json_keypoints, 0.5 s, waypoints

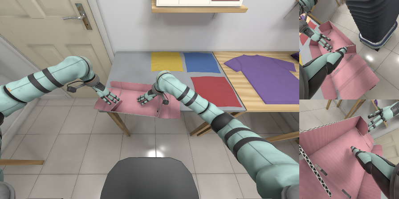R 493 -15 771, 7 -23 -97, 16 96 -22, 25, tips 47 87 63, 23 121 81, 4 129 86. L 478 258 827, 5 42 -91, 9 90 42, 24, tips 47 -87 62, 23 -119 84, 3 -128 86. Base. Head 0 45. Camera 180 1 1280, 54 0 -84, 0 -100 0
{"right": {"points": [483.9, 13.3, 887.2, 489.0, -36.4, 775.8, 496.2, 7.2, 765.9], "thumb": [46.9, 87.2, 62.6], "index": [22.6, 120.9, 81.1], "middle": [3.8, 129.2, 85.5]}, "left": {"points": [472.2, 208.2, 936.0, 479.8, 278.0, 836.3, 475.8, 238.2, 817.8], "thumb": [46.9, -87.0, 62.0], "index": [22.6, -119.0, 83.5], "middle": [3.5, -128.4, 85.6]}, "base": [0.0, 0.0, 0.000], "head": [0.001, 0.787]}

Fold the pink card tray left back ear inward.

{"right": {"points": [484.4, 16.3, 880.1, 489.4, -31.0, 768.9, 494.1, -1.8, 760.9], "thumb": [47.1, 87.4, 62.8], "index": [22.6, 120.8, 81.2], "middle": [7.8, 119.2, 95.5]}, "left": {"points": [468.5, 259.7, 939.6, 476.2, 330.2, 840.2, 472.0, 289.0, 821.1], "thumb": [46.9, -86.8, 62.7], "index": [22.6, -122.0, 80.5], "middle": [3.6, -128.4, 85.6]}, "base": [-0.1, 0.0, 0.000]}
